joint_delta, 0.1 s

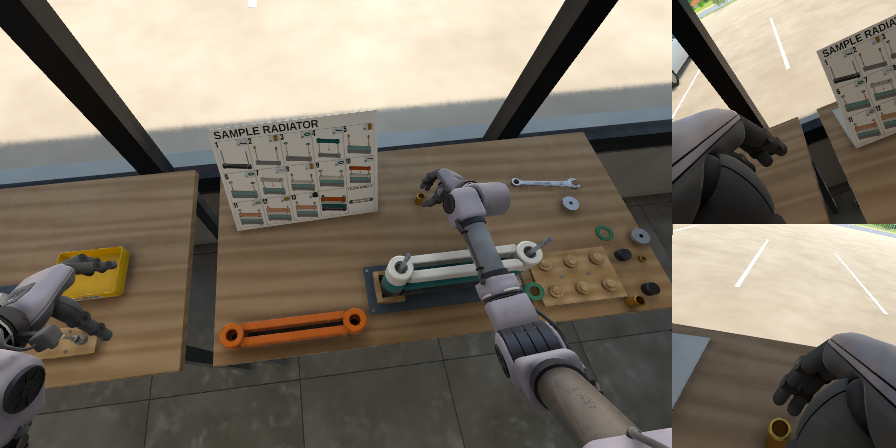R joints 17 19 71 27 -47 24, 596 -398 87, 17 37 -91, 91 -42 0, 40, tips 15 19 124, 23 74 125, 5 74 125, -11 40 67, -27 38 60. L joints 6 36 136 38 -93 33, 450 311 336, 0 -20 -98, -100 0 0, 96, tips 15 12 123, 26 -105 124, 5 -106 125, -16 -106 122, -40 -102 103. Torso joints 602. Base. Head -17 64. Camera 219 -18 874, 42 -13 -90, -30 -96 0

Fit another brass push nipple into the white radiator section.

R510499480505508489499t500500500i500500500m500500500r500500500l500500500 B500500500 E500500
